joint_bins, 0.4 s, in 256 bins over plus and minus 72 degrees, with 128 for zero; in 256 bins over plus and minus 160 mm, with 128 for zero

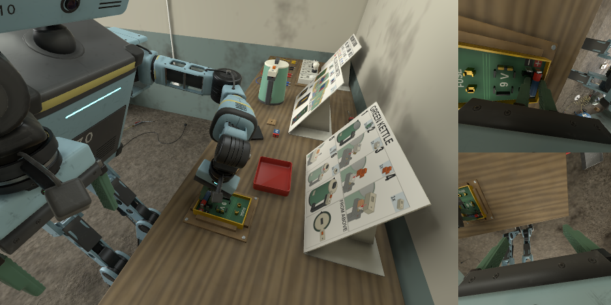R joints 139 62 -82 122 -66 107 -116, 381 -281 286, 1 1 -100, 0 -100 -1, 110. L joints 108 15 -93 89 101 -90 -17, 431 26 39, -34 0 -94, -94 1 34, 18. Torso joints 407. Base. Camera 611 -370 560, -22 75 -63, 95 31 4

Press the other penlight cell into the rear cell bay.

128 128 128 128 128 128 128 255 130 128 129 128 130 126 128 41 128 128 128 128
